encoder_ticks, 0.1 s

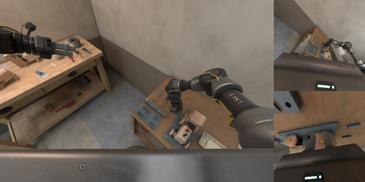R joints 70 17 -129 66 -69 4 -83, 429 -328 849, -33 -32 -89, 74 -68 -3, 26. L joints 92 73 -80 108 -42 24 -54, 558 317 1334, 44 -75 -50, -43 -66 62, 70. Torso joints 937. Base. Head 0 55. Camera 123 1 1622, 57 0 -82, 0 -100 0
2843,2241,581,2800,1267,2091,1105,26,3092,2884,1137,3282,1572,2320,1431,70,937,0,0,2048,2047,2673

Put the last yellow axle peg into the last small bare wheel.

2860,2290,622,2847,1350,2096,1044,26,3093,2884,1137,3283,1572,2319,1432,70,937,0,0,2048,2046,2673
